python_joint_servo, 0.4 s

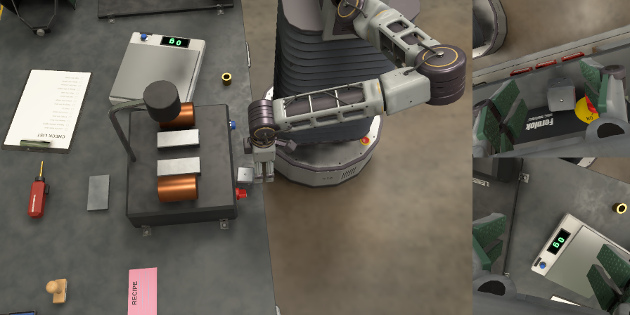R joints 113 20 -89 90 -68 98 -108, 508 22 1145, 0 0 -100, 0 100 0, 112. L joints 41 120 -51 116 107 -75 2, 350 596 978, 0 0 -100, -1 100 0, 82. Torso joints 300. Camera 425 1177 2134, 0 -47 -89, -100 8 -4
right.servo_j([1.974, 0.349, -1.559, 1.576, -1.189, 1.714, -1.885])
right.gripper.move(0.112)
left.servo_j([0.723, 2.088, -0.899, 2.020, 1.876, -1.312, 0.041])
left.gripper.move(0.082)
torso.move(0.300)

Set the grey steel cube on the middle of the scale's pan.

right.servo_j([1.975, 0.349, -1.559, 1.577, -1.189, 1.714, -1.884])
left.servo_j([0.715, 2.083, -0.917, 2.026, 1.860, -1.286, 0.046])
